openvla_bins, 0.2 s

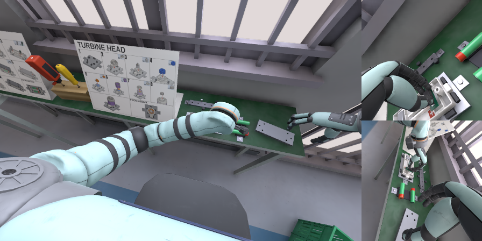R 367 38 401, 4 49 87, -71 -60 37, 54, tips 13 6 104, 20 73 105, 5 73 105. L 149 -1 563, 4 49 87, -17 86 -48, 10, tips 12 -28 105, 21 -50 106, 5 -52 105. Base. Head 14 52. Camera 1324, -4 -49 -87

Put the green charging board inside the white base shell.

128 128 128 128 128 128 172 128 128 128 128 128 128 128 128 128 129 128 129 128 128 128 0 128 128 128 128 128 128 128 128 128 128 128 128 128 128
